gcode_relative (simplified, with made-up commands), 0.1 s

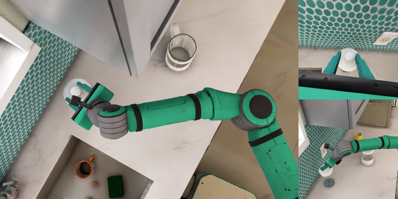R 208 818 205, 11 64 -76, 98 -18 0, 50. Camera 185 548 1270, 10 4 -99, 41 -91 0

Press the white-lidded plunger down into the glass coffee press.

G91 G1 X-0.4 Y0.2 Z0.1
